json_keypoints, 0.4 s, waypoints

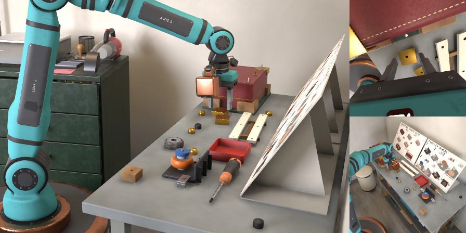R 431 541 838, 4 5 -100, 95 31 5, 57. Camera 1404 -650 1329, -67 67 -33, 70 71 1
{"arm": {"points": [426.9, 534.2, 957.8, 394.8, 528.5, 836.0, 468.1, 552.7, 840.0]}}

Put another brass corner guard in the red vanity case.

{"arm": {"points": [431.5, 541.3, 949.5, 395.0, 529.4, 829.4, 468.4, 553.4, 829.5]}}
